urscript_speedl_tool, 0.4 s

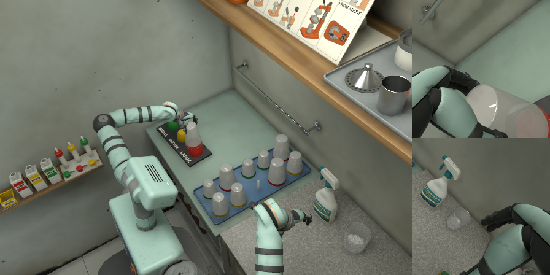R 143 1039 581, 0 100 0, 87 0 48, 81, tips 13 -10 103, 18 89 104, 3 90 105. L -229 1289 1306, 0 100 0, -64 0 -77, 57, tips 13 -5 105, 18 -74 106, 3 -74 105. Base. Camera 1478, -8 72 69, 99 12 0

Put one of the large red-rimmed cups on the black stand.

speedl(in_tool([0.000, 0.000, 0.000, 0.00, 0.00, 0.00]), a=5) # right
rq_move(0) # right
set_thumb([0.000, 0.000, 0.000]) # right
set_index([0.000, 0.000, 0.000]) # right
set_middle([0.000, 0.000, 0.000]) # right
speedl(in_tool([0.007, 0.000, 0.120, 0.00, 0.00, 0.00]), a=5) # left
rq_move(121) # left
set_thumb([-0.001, 0.010, 0.000]) # left
set_index([0.002, -0.008, 0.000]) # left
set_middle([0.002, -0.003, 0.001]) # left
set_base([0.000, 0.000, 0.000])
